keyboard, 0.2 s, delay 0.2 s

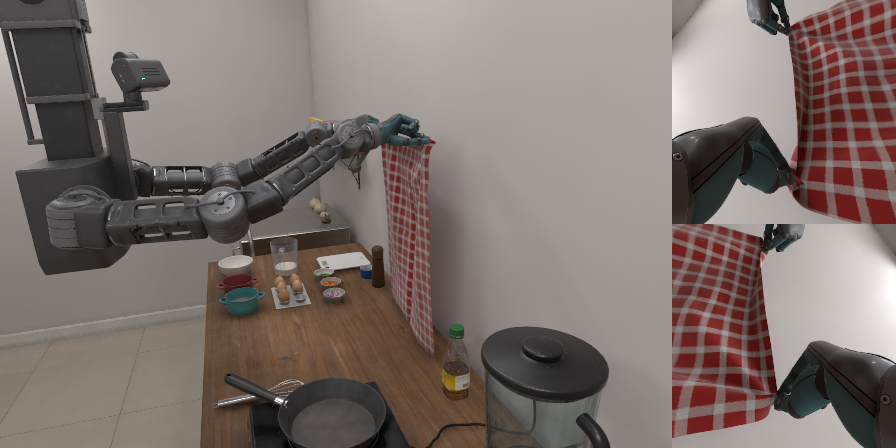R 225 174 1268, 96 27 -11, 23 -48 85, 0, tips 15 39 125, 17 52 126, 6 45 63, -10 44 56. L 145 196 1608, 82 27 51, -57 48 66, 0, tips 13 -41 124, 17 -50 125, 7 -45 63, -10 -43 55. Base. Camera 827, -2 30 95, 100 5 0

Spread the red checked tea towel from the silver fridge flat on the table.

R> a14 f13 s3 q2 j2 L> a15 f13 s3 k1 e1 j1
